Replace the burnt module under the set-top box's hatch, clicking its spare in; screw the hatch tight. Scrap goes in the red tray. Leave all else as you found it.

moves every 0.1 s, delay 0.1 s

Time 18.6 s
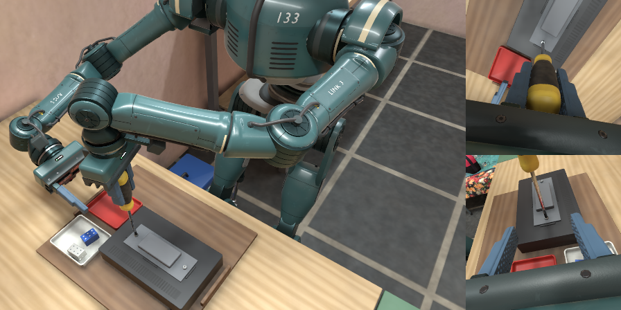C546 R431661372577537449445500417066e413642472 L450645362500600501469501405029e523607363

L500493500499523500500
L499497498500542500500
L498499498500552500500
L499500499500554500500
L499500499500555500500
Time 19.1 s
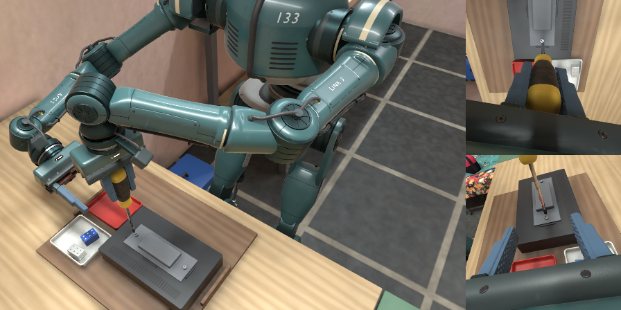C546 R431661372577537449445500417066e413642472 L450643361500600500415500448029e523604363

L498500499500555500500
L498499500499555500500
L498499501499555500500
L498500501500555500500
L498500501500555500500
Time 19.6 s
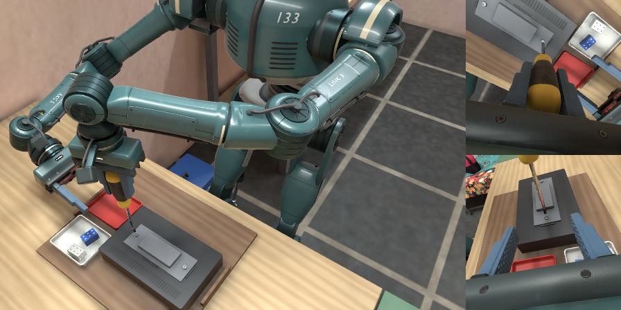C546 R431661372577537449445500417066e413642472 L449643361500600500410500544029e523602363

L499500501500554500500
L499499502500555500500e498500501
L499499502500555500500
L499500502499555500500
L500500501499555500500
